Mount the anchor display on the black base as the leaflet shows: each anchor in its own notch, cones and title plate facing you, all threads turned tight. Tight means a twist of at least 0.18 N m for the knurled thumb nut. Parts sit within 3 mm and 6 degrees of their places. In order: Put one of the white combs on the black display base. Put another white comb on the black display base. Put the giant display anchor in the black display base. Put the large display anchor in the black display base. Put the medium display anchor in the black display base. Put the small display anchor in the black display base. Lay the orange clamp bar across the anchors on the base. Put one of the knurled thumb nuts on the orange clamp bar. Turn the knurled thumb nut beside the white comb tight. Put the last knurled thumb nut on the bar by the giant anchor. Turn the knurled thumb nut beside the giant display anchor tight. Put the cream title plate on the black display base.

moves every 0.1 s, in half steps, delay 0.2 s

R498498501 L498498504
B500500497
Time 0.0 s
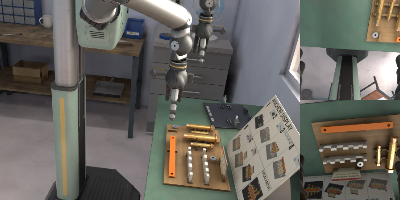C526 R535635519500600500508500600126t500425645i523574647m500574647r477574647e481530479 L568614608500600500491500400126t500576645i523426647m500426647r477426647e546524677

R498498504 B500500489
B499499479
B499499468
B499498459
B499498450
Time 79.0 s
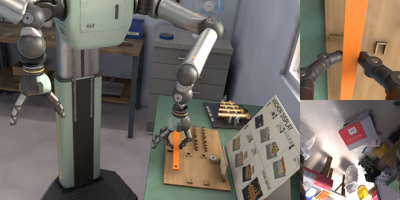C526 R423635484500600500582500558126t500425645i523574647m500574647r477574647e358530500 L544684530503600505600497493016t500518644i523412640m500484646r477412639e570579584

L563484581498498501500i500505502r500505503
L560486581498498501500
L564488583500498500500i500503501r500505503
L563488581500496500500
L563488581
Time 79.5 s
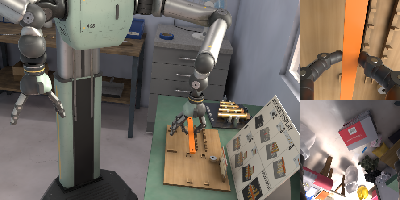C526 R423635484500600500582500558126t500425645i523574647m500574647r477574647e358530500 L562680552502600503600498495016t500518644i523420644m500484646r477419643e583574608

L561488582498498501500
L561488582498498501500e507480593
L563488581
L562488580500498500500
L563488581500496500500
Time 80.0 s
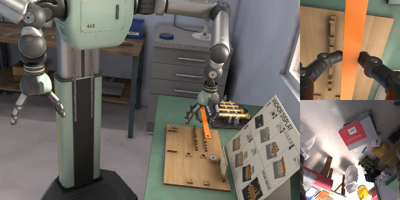C526 R423635484500600500582500558126t500425645i523574647m500574647r477574647e358530500 L579677574501600502600499498016t500518644i523422645m500484646r477422645e587570635

L563488581
L561488582497498499500
L559488579497496499500
L562488580
L562490580500498500500
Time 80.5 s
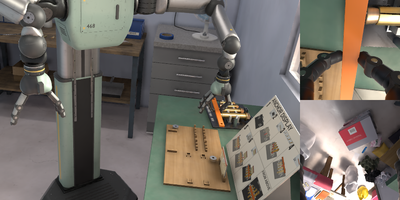C526 R423635484500600500582500558126t500425645i523574647m500574647r477574647e358530500 L597674597501600501600499500016t500518644i523422645m500484646r477422645e583568658

L562490580
L561492578497496499500
L553500571
L543506558
L525514536
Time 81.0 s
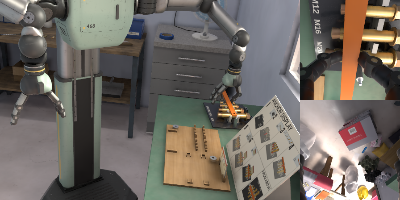C526 R423635484500600500582500558126t500425645i523574647m500574647r477574647e358530500 L614672619501600500600499503016t500518644i523422645m500484646r477422645e577567673

L512518516
L502510503
L498502501
hold
hold
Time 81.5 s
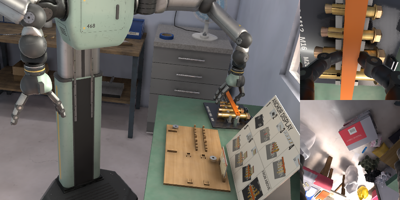C526 R423635484500600500582500558126t500425645i523574647m500574647r477574647e358530500 L619676625501600500600499503016t500518644i523422645m500484646r477422645e577568675

hold
hold
L497496499
L496496498
hold
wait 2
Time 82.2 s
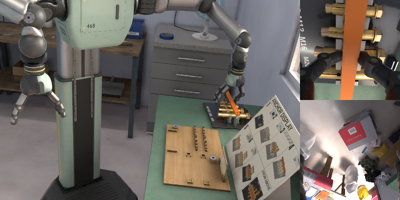C526 R423635484500600500582500558126t500425645i523574647m500574647r477574647e358530500 L619676625501600500600499503016t500518644i523422645m500484646r477422645e576568675

L499504503497498499500
L500508504496498500500
L499506505496500500500
L498502501
hold
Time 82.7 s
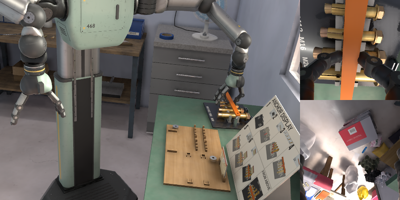C526 R423635484500600500582500558126t500425645i523574647m500574647r477574647e358530500 L619677626501600498600499504016t500518644i523422645m500484646r477422645e576568676

hold
L498498501
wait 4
L497498502
L497500502
L498504501
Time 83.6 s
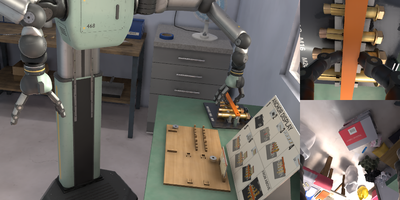C526 R423635484500600500582500558126t500425645i523574647m500574647r477574647e358530500 L619677626501600497600499504016t500518644i523422645m500484646r477422645e576568676

L498506501
L498508501
L498508501
L498510501
L498510501
